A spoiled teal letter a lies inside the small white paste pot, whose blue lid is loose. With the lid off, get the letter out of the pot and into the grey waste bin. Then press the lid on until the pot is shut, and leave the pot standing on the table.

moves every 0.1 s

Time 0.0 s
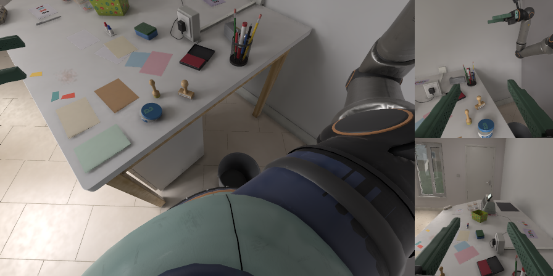C562 R527506353435506575576505565080e593567321 L421545313588507547547503412080e390578228

hold
R499502500
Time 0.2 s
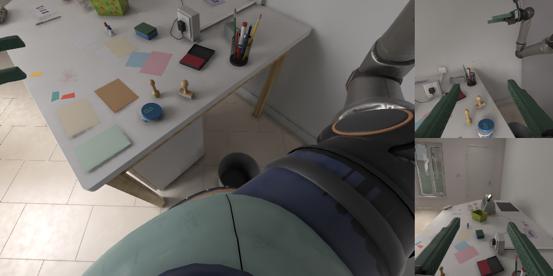C562 R527506353435506575576505565080e593567321 L421545313588507547547503412080e390578228

R497505499499498499500
R494510498498496498500
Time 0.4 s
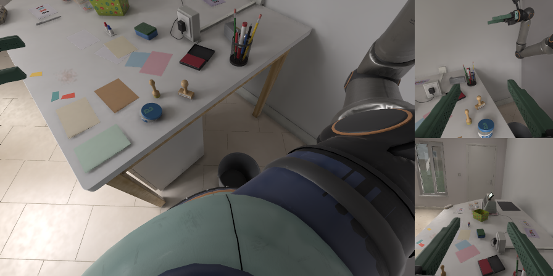C562 R526507353433508574575505566080e592568321 L421545313588507547547503412080e390578228

R490516497497495496500
R485523496496493495500
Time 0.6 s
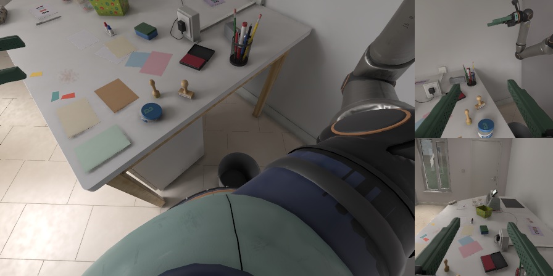C562 R523511352431512571572504569080e592569321 L421545313588507547547503412080e390578228

R481529495495491493500
R478535494494488492500
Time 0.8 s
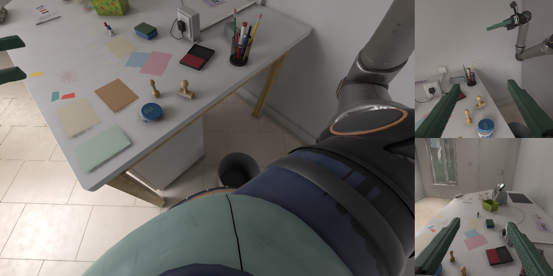C562 R519518351426518565567503574080e590572321 L421545313588507547547503412080e390578228

R476539494493487491500
R475540493492487491500
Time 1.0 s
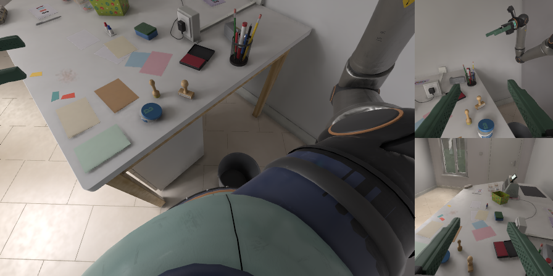C562 R513527350422527556559503581080e589576320 L421545313588507547547503412080e390578228

R475541492493487491500
R475541492494488492500
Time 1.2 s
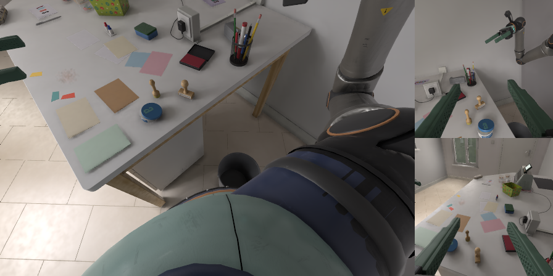C562 R508535348419534547551504586080e588579319 L421545313588507547547503412080e390578228

R475542493494489493500
R475543493494490494500
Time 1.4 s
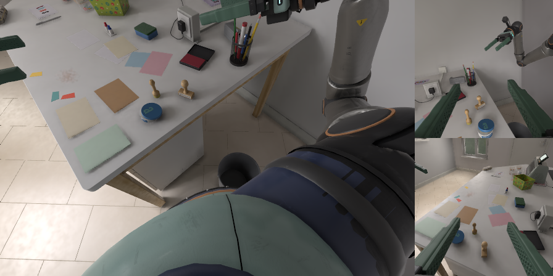C562 R502545346417541539545505589080e586582318 L421545313588507547547503412080e390578228

R475543493495492494500
R474544492496494495500e491520489
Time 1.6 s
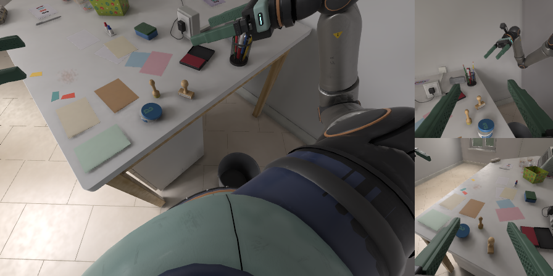C562 R496554345417545533540506592080e585586316 L421545313588507547547503412080e390578228

R473544492497495497500e489523486
R474544492498496498500e491523484
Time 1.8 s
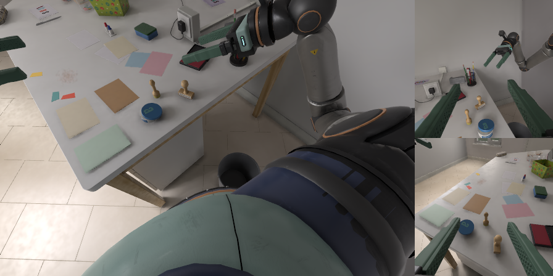C562 R490564343417548529537508593080e583591313 L421546313588507547547503412080e390578228

R474545492498497498500
R474544491498497498500
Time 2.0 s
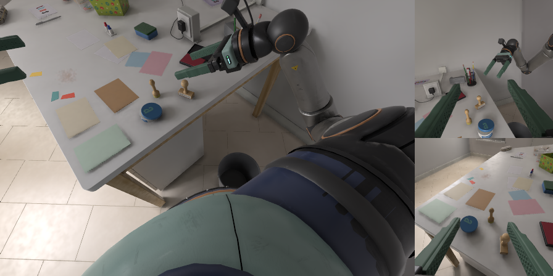C562 R484574341417549527535508593080e580596309 L420546313588507547547503412080e389579228

R474543490
R474543490499498499500
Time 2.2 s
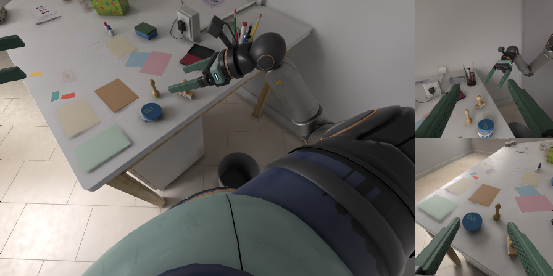C562 R479584339417550525533509594080e579600305 L420546313588507547547503412080e389579228

R474543490
R476540490
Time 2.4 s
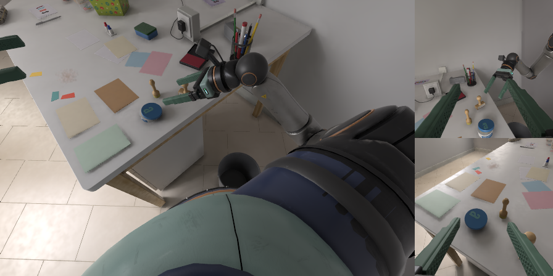C562 R473593337417551524532509594080e576604301 L420546313588507547547503412080e389579228

R478537490500499500500
R481532491
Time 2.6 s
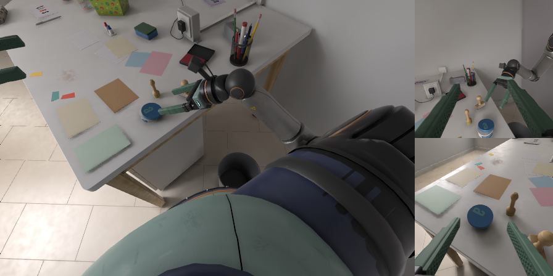C562 R468601335417551523532509594080e574607296 L420546313588507547547503412080e389579228

R485525494
R489518495499500499500
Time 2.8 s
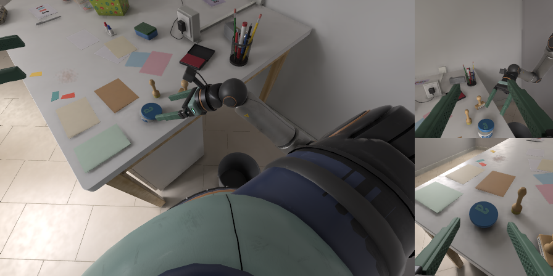C562 R465606334417551523531509594080e573609293 L420546313588507547547503412080e389579228

R493512497
R497506499
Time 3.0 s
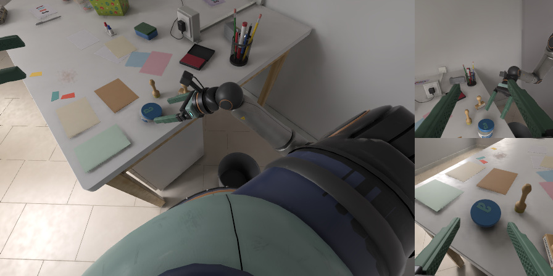C562 R464608333417552523532509594080e571610293 L420546313588507547547503412080e389579228

hold
R500500500
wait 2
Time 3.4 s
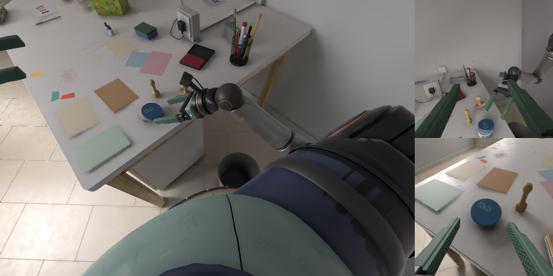C562 R464609333417552523532509594080e571610292 L420546313588507547547503412080e389579228

R498501501
R494504502
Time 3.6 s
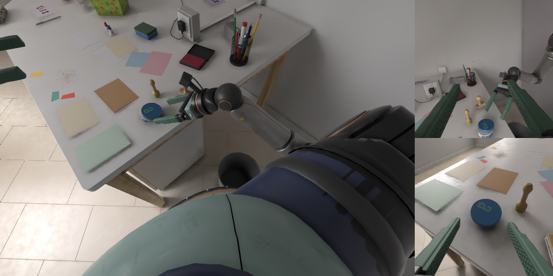C562 R463609334417552523532509594080e571610292 L420546313588507547547503412080e389579228

R490508504
R487510506
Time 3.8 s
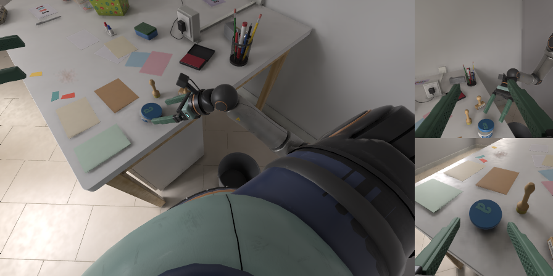C562 R461611335418552523532509594080e569611293 L420546313588507547547503412080e389579228

R486510506501500499500
R486507506
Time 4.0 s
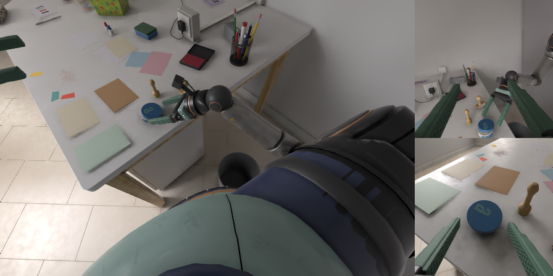C562 R458613336418552523532508594080e566611293 L420546313588507547547503412080e389579228

R486504505500501500500
R487501505
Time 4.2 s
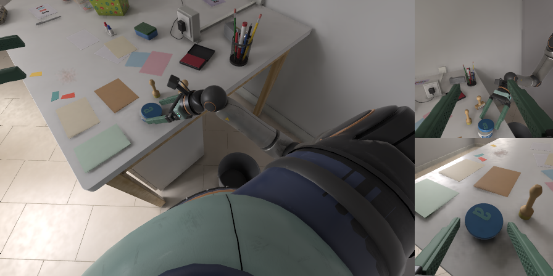C562 R455614337418552523532509594080e563612294 L420546313588507547547503412080e389579228

R489499504
R493499502
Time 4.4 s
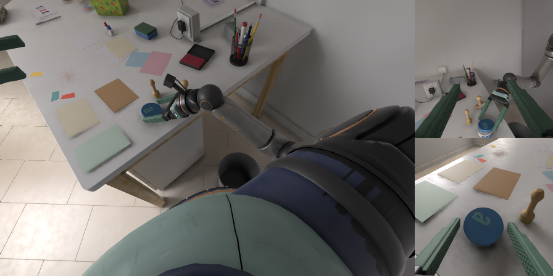C562 R452613338418552523532509594080e561612295 L420546313588507547547503412080e389579228

R496499501
hold
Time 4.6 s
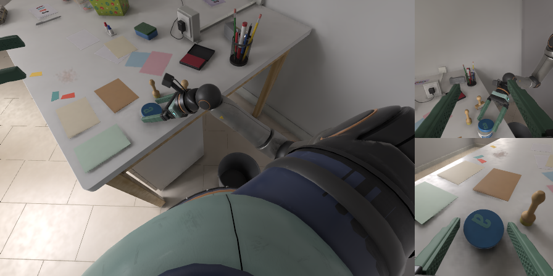C562 R452613338418552523532509594080e560612295 L420546313588507547547503412080e389579228

hold
R500500500500500500460
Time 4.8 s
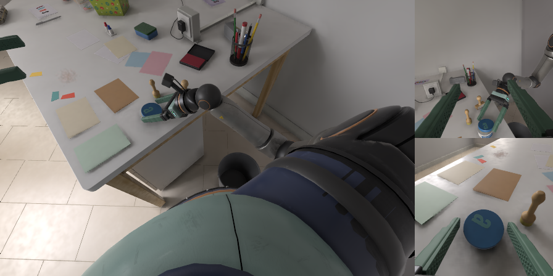C562 R452613338418552524532509594079e560612295 L420546313588507547547503412080e389579228

R500500500500500500460
R500500500500500500460
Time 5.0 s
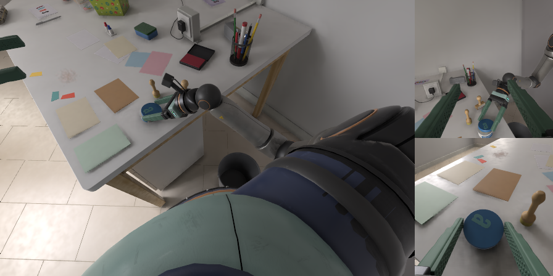C562 R452613338418552523532509594068e560612295 L420546313588507547547503412080e389579228

R500500500500500500460
R500500500500500500490
R500500500500500500490
R500500500500500500490
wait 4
R500497501
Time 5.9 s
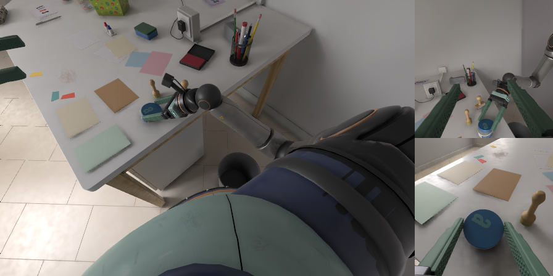C562 R452613338418552523532509594068e560612295 L420546313588507547547503412080e389579228

R501494501
R502490500500500497500
